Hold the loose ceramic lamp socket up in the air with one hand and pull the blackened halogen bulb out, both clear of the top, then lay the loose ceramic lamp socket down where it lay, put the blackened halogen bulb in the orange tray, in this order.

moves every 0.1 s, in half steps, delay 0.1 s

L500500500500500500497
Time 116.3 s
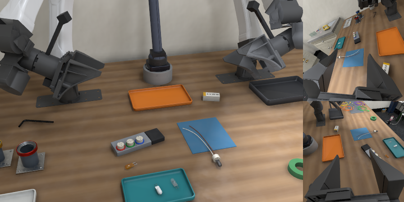C532 R468585427591541499502493400075 L550584441416530454477557579075

R502500499494494500500 L496504493498502491500
R507498498483484502496 L489510479493508478495
R512498493467468506500 L481520460486514459500
R519496488453456507497 L475526444479520443495
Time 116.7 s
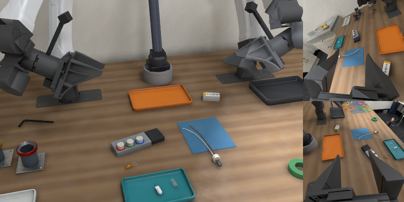C532 R469585427591542502507488401071 L549585440417535456483559579067

R523498483440448508500 L472532433474524431500
R525498482434446506500 L472534425471526427495
R526498480431448503500 L473536421470526424500
R526496480431448503495 L471536420470528422495
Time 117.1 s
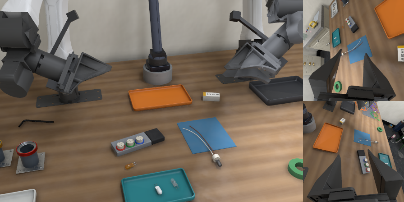C532 R473584425586548514539454420068 L543592428433563461524568569057

R526496478430450501500 L469536420472528423500
R528496478430450499497 L468534422472528423495
R528496478429450496500 L468534424474528423500
R528496478429450496497 L467536426474528423500
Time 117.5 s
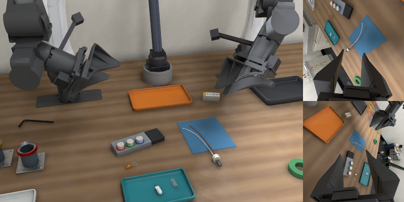C532 R477583423582554519556428459060 L539598415459581458563558551047

R529494476427452496500 L467540426477528422500
R531494477427452494497 L471544429477528422500
R531494477429452494500 L476546434478528424500
R531492477430452492496 L484550442479526429497
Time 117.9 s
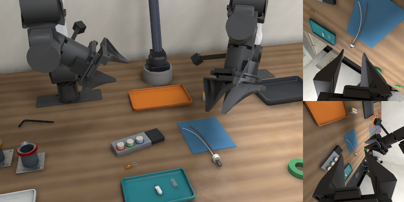C532 R482582419579558518558419508054 L534605402490586450590529532047

R531492477428452490500 L490550452481522437497
R533492477428452490500 L494550459484518450500
R528492480440462491500 L496546466488514466500
R518490486462476495500 L500542469
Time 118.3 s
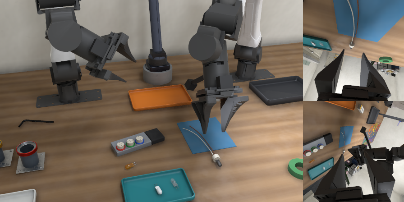C532 R486582417578560517547426548050 L534613397510581443598503522044

R508492492480490497500 L498530475
hold
L500512494
hold
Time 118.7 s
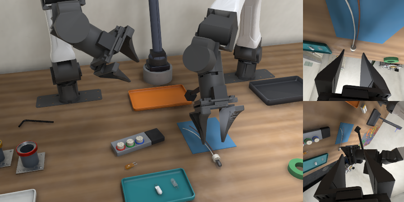C532 R487581416578560516542430558050 L533616393511579440598500519044

L502510499500500498495
L504516491
L505526481500498498493
L505534472500496500500
L505534464
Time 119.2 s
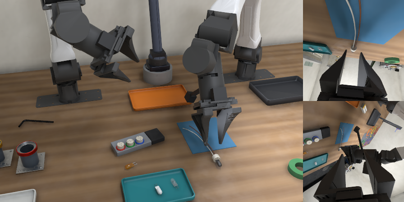C532 R487581416578560516542430558050 L533619392512580441598499519033

L502524461
L497516462495498503500
L497510472
hold
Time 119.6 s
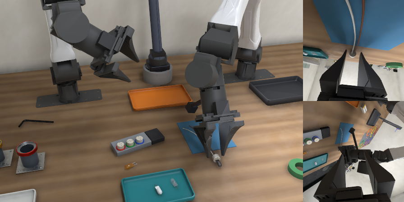C532 R487581416578560516542430558050 L534623388513580441598500521033

hold
L499504489500500502494
hold
L499504489498500500494
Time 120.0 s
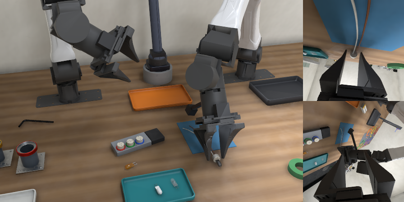C532 R487581416578560516542430558050 L534624387513579440598500521027

hold
L500502492500500500494
hold
L500504492500500500494
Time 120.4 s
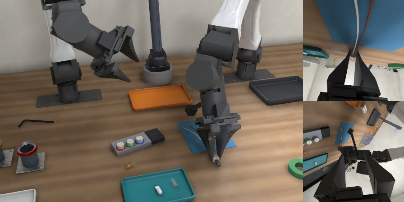C532 R487581416578560516542430558050 L534623386512579440598501521016

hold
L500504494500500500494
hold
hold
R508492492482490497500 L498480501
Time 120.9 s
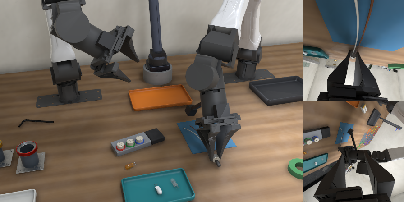C532 R487581416578560516542430558050 L534624386512579440598501521016

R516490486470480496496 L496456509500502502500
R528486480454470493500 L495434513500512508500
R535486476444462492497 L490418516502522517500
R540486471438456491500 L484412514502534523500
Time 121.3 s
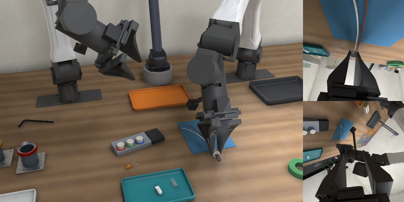C532 R491580414578561515530443576043 L533617389507581441599503516016

R543486470436452490497 L490418516503538528500
R545488468435452490500 L494424517503540528500
R547492471435452490500 L495426519505540528500
R546494474433452489500 L495430528506540526500
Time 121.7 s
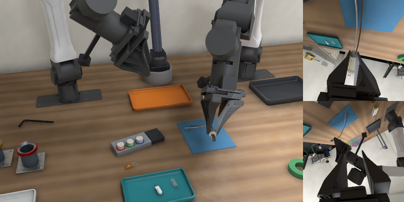C532 R496578410578561515506469595040 L531607391484582444599517497016

R547494477435452490495 L494432532506540526500
R547494479435452490500 L493430535505540528500
R548496481435452490500 L493430535503540528500
R549500488433452489500 L492432539503540528500
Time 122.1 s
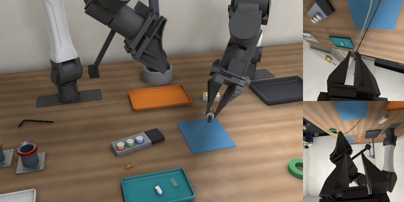C532 R505577407578562514474511596035 L530597398457580458590534473016

R549506496435452490500 L493436544503540528500
R544514505438454491500 L492442549503540528500
R537516509444458492500 L493448552503540530500
R532512512450464493500 L492454554503538528500
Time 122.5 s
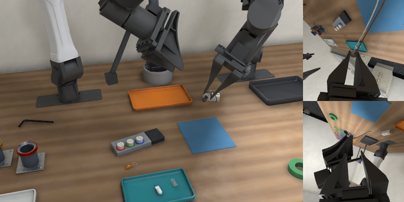C532 R512579407578561513454541579035 L529591405439574471577547457016

R528510511456470493500 L493458552504536526500
R528510513468478494500 L494466546502530523500
R526512513 L495472536499522518500
R518510511 L497478520499514512500
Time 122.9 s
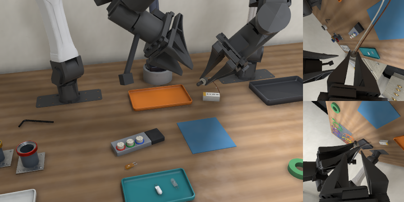C532 R517581408578561512445559559035 L528586414425565488560558445016

hold
hold
hold
R501516502498500501500
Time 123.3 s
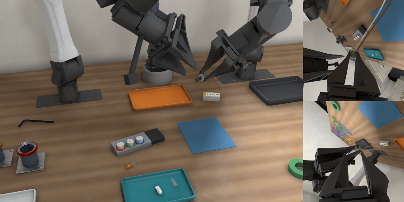C532 R518581409578561512445560558035 L527585416423563491556560443016

R503530505498502501495
R507538506499504504500
R514536510499506504496
R520530509
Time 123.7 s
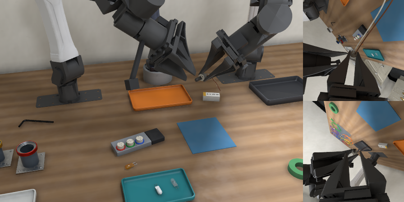C532 R519586410578562511444560558026 L527585416423563491556560443016

R522528510499504504500
R519528507
R515524508
R509520506501502502500
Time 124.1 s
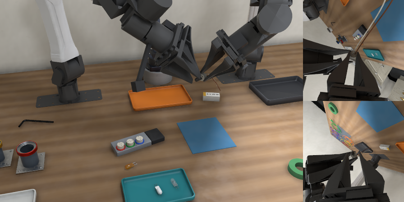C532 R522588411577563508445560558026 L527585416423563491556560443016

hold
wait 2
R504506499
R505502495
R506498493500500500500
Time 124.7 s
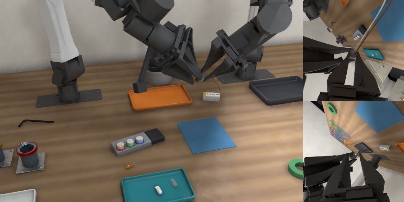C532 R523590411577563508445559559026 L527585416423563491556560443016

R506490493
R505488495499498498500
hold
R505494497
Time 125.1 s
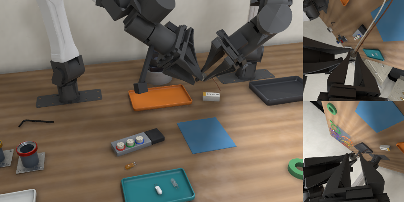C532 R523589411577563508445559559026 L527585416423563491556560443016

hold
R503496497500500500497
R503496497500500500497
R501498496500500500497
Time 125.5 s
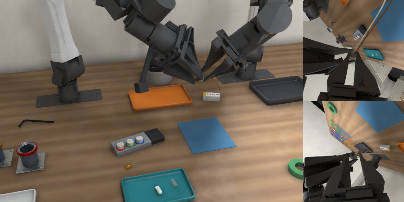C532 R523589411577563508445560559023 L527585416423563491556560443016

R501498496
R502498499500500500497
hold
R501500496500500500497
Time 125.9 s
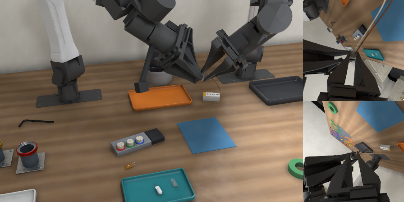C532 R523589411577563508445560559017 L527585416423563491556560443016

hold
R502498499500500500497
hold
R501500496500500500497
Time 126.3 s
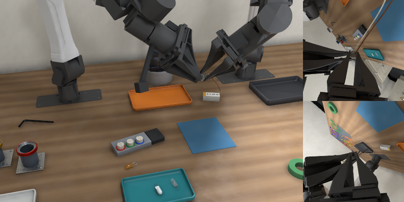C532 R523589411577563508445560559011 L527585416423563491556560443016

hold
R500500498502500500497
hold
hold
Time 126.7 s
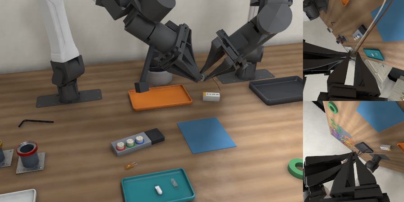C532 R523589411578562508446560558007 L527585416423563491556560443016

hold
R494502492500502502500 L505494505500500500500
R487506484499506504500 L510498511504500499500
R481508477498510508500 L512502518507498498500
R472510470496512509500 L515506522512498495500
R464512464495516511500 L519510530514496493500
R457514458495518511500 L522514535518496492500
R450516452494522515500 L525516539521496491500
R443520446494524517500 L530518545523496489500
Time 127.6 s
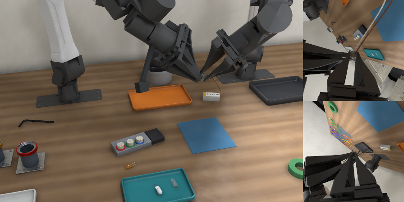C532 R523588410578562507446561558007 L527586416423563491556560443016

R438522443491526518500 L530520551528496488500
R437520441491528518500 L530518553528494488500
R455514466495518513500 L521508540518496492500
R468510481495510511500 L516502527512498495500
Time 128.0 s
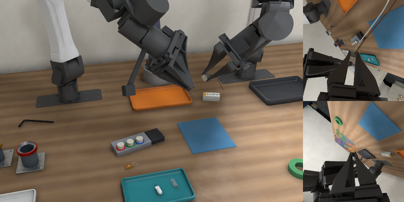C532 R516591401574567496449559563007 L530588422426567497560564451016

L512502518507498496500
L509500513
R488500499500502502500
R490500499
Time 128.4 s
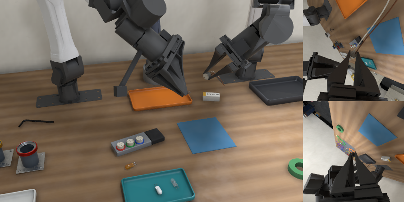C532 R514592400571570493449559563007 L532589424427568499561565454016

hold
hold
hold
hold
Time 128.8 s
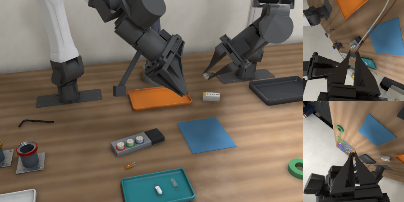C532 R514592400571570493449559563007 L532588424427568499561565454016

R491502502500502502500 L505500503
R487504511503506503500 L506502493500492494500
R484508523507510504500 L505504481497486489500
R482512537511514505500 L503508464492478482500
R484514554515516506500 L499508448487472478500
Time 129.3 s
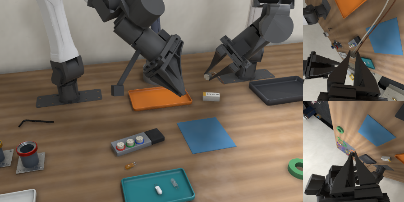C532 R513592401571570492451557565007 L532589423429570497564563456016

R483516568519520507500 L492508440484468475500
R481516576521524505500 L490506435482466475500
R478518579523526506500 L491508432482464475500
R478518579523526508500 L494514433482464475500
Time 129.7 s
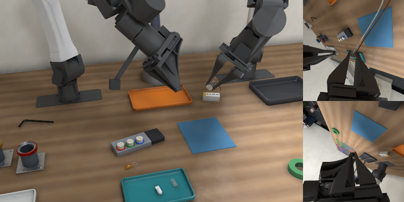C532 R510594412568573491458549577007 L532592414443580479581548466016

R476520577523524508500 L498524435484464475500
R476520578523524508500 L499532438484464473500
R474520578523524508500 L499536440484466473500
R474518578523526508500 L500540444484466473500
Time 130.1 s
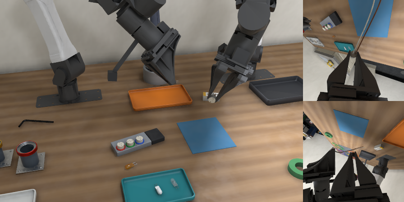C532 R507596424565576492469536588007 L532597404463585462593532481016

R474518578523526508500 L500546451484466475500
R472518577523526508500 L503548457484464475500
R473518576523524508500 L505556464486464474500
R475518574522524510500 L507560471488466474500
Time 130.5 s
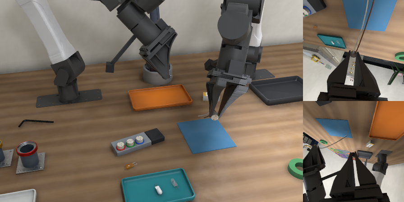C532 R504599437561579493481524595007 L533603396485584448599517499016

R475518572523524508500 L506562475490468475500
R476520568521524507500 L507560479489470477500
R476518562519522507500 L507564479492476482500
R480516555515518506500 L505566479495484486500
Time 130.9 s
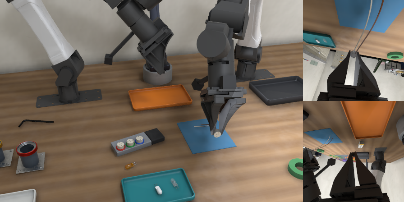C532 R501601448558582495494511599007 L534611391507581441599504516016

R482514547513516505500 L505566479
R484512539511512505500 L505564481
R486512531509510506500 L503556486
R488510524507508504500 L504546493
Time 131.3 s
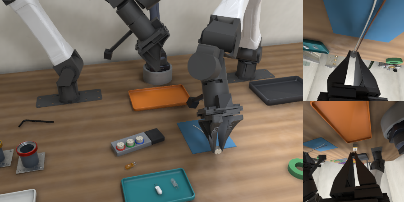C532 R499603456556583497502503600007 L534621387512579440598501521016

R490510516 L507534498
hold
hold
hold
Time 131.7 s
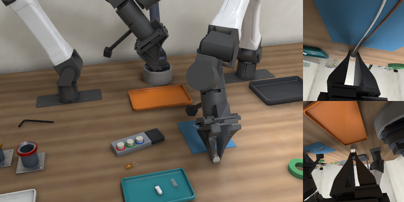C532 R498603458555584497505500600007 L534624386512579440598501521016

L508516500502498499523
hold
hold
hold
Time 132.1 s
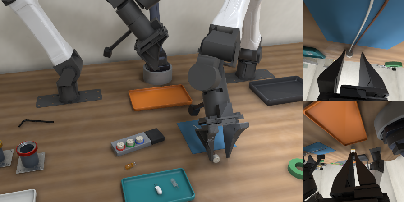C532 R498603458555584497505500600007 L536623387515579441597498522039

hold
hold
hold
R499522498501502504500 L492498500
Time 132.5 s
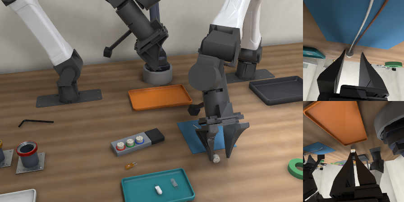C532 R498603458555584497505500600007 L536623387515579441597498522039

R501540494503504505500 L492476506499500504506
R507562489504504507500 L494446517
R510574486504504507500 L493416527497500505515
R510574484504504507500 L483386533
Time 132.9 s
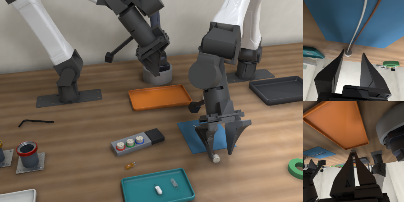C532 R499611457552585498506499600007 L537620390516580443597497522058

R509570488505504505500 L477372535490502508511
R506560491505504505500 L477376542
R501552496505502505500 L482392545493500504506
R499542498 L488416540
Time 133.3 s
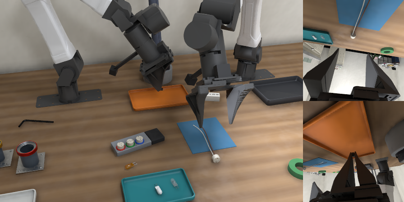C532 R501621455550587498509497600007 L533601397512579439598501521075

R496534499503500503500 L492434533
L495454519
L498468510
R498508500
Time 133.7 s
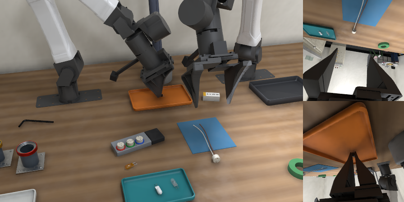C532 R501625455549587499509496599007 L532595401512579440598501521075

hold
R498508501502500500516
hold
R494508499
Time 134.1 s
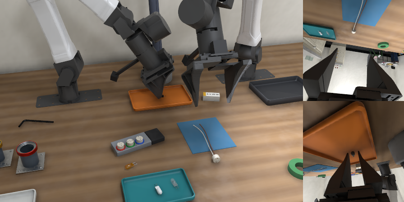C532 R501625456549587500509495599023 L532594401513579440598501521075

hold
R494504499500500502500
R490482499
R484456500500500502519
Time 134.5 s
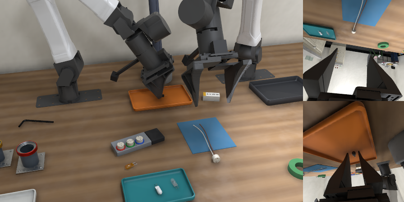C532 R501624456549587500509495599023 L532594401513579440598501521075

R473418499500500500500
R469388500499500496538
R457376499
R446380501500500494512
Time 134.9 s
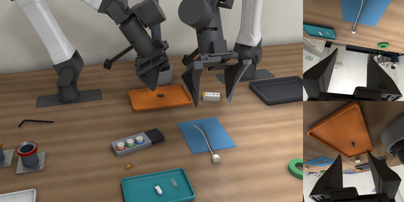C532 R495609455549587500509495599063 L532594401513579440598501521075

R444400500
R452422500
R469452500
R484474500
